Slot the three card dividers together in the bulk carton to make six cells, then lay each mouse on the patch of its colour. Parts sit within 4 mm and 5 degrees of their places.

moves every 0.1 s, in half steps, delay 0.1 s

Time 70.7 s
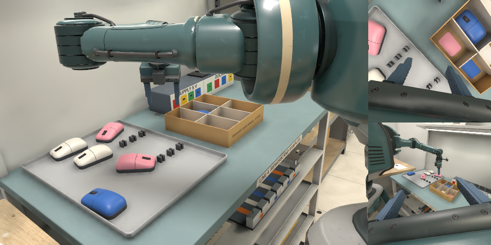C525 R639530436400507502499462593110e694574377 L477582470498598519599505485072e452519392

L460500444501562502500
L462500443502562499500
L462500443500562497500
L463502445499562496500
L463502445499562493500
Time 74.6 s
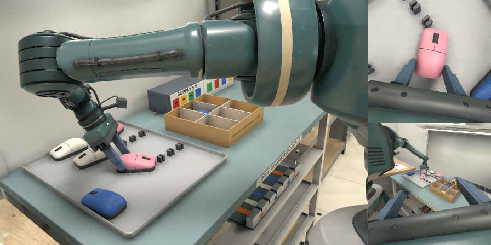C525 R639530436400507502499462593110e694575378 L452606429544590498496500400057e447522365

L503444500500498500500
L508418503500494500500
L523406517500480503500
Re499500498 L539412530498466507500e502504469
L552430539498454510500
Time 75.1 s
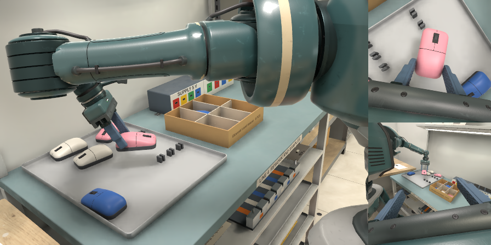C525 R639530436400507502499462593110e694575378 L455588431541591502506500400057e448521358

L557450546498446513500
L562466547495442512500
L564474550493440511500
L566484549491440511500
L566488549491442511500
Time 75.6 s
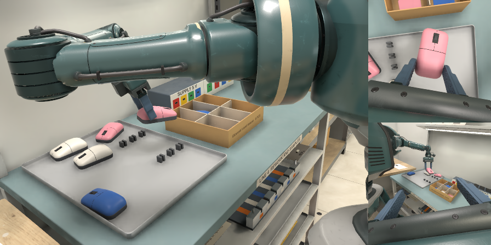C525 R639530436400507502499462593110e694575378 L471577443525596516553500415057e448521359

L567492548491442511500
L566494546489440509500
L566498546488440508500
Re500498500 L566500546487442506500e519486599
L567500545487440503500
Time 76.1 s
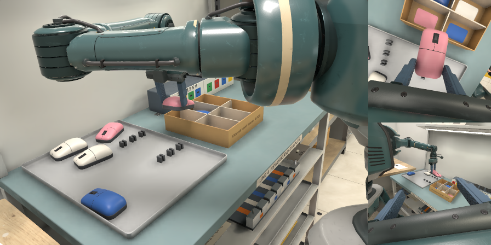C525 R639530436400507502499462593110e694575378 L489576456507599515588500453057e448520378

L567498545487440503500
L569500544486442502500
L570500545486442502500
L570500545486440499500
L572498544485440497500
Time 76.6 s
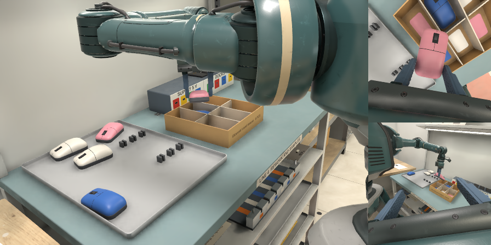C525 R639530436400507502499462593110e694574378 L507576468499600503600501504057e458517405

L572498544486442496500e561490574
L573498545488442495500
L573498545489442493500
L576498546488442492500
L581500552489446491500
